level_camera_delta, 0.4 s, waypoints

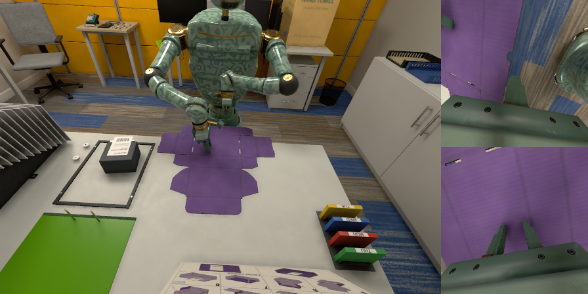R -31 633 678, 22 97 -2, -5 0 -100, 35. L 50 630 885, -2 92 -39, 3 39 92, 0. Base. Camera 1409, 2 68 73, 100 -4 0

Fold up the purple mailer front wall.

R499513501500500500501 L498521480501499501500 B500500500
